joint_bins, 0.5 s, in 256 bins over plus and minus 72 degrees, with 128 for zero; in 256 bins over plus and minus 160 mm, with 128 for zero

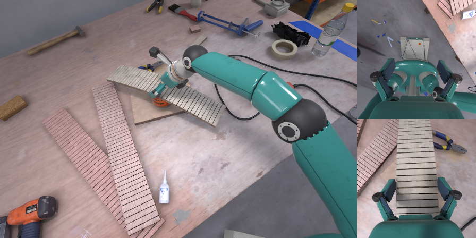R joints 34 44 44 -2 43 156, 650 -617 108, 61 -19 -77, -30 -96 0, 93. L joints -41 32 66 -15 95 41, 438 -18 264, 0 0 -100, 0 -100 0, 96. Torso joints 425. Camera 440 -168 651, 17 -50 -85, -97 -21 -7

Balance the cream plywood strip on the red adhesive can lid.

128 127 129 126 127 130 255 128 128 128 128 128 128 255 128
